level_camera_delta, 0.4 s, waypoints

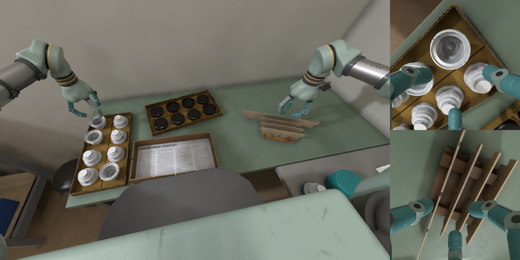R 414 469 439, -1 100 -1, -36 -1 -93, 45, tips 0 -37 147, 23 14 147, -23 14 147. L -442 465 432, 0 100 0, 0 0 100, 65, tips 0 45 146, 33 -19 145, -33 -19 145. Base. Camera 591, 0 81 58, 100 0 0

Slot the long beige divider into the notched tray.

R547521513501483499478t500512498i489493497m511493497 L473522510501478501514t500503501i508495501m492495501 B500500500
